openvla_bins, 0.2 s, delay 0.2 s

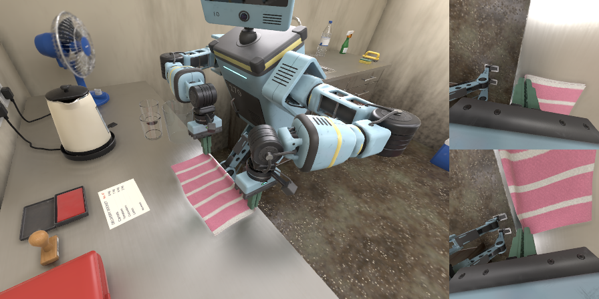R -67 3 766, 1 84 54, -84 30 -45, 3. L 81 154 587, -5 79 61, -85 29 -45, 3. Camera 1413, 5 -79 -61

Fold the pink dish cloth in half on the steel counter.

128 128 128 128 128 128 12 129 128 128 128 128 128 12
